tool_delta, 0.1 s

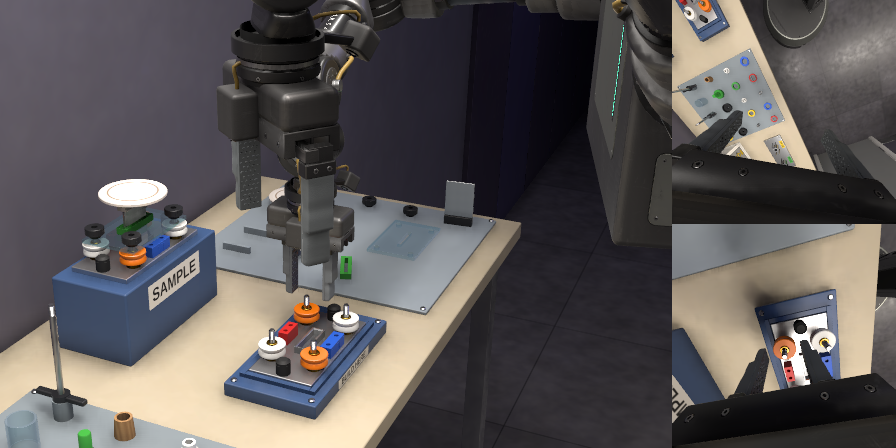R -28 653 1256, 0 100 0, 91 0 -40, 45. L -41 329 747, 0 100 0, 49 0 -87, 110. Camera 728, 1 41 91, 100 -1 0

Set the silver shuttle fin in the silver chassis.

R541507476499500489477 L501500500
